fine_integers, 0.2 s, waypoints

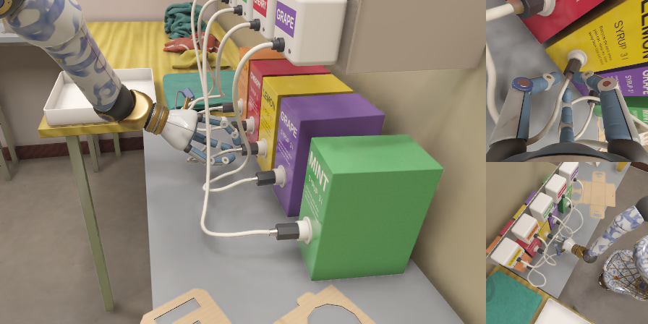R 626 360 69, 89 8 -44, 30 -84 45, 24, tips 0 -20 146, 17 10 147, -18 10 146. Camera 603 -339 474, 6 85 -53, 100 -5 4
62610,35994,6899,23734,7484,15162,2397,0,-2010,14613,1666,960,14678,-1796,1014,14616

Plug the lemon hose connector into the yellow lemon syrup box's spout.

61584,35757,8444,23728,7486,15173,2447,0,-1984,14618,1704,996,14695,-1742,1013,14668
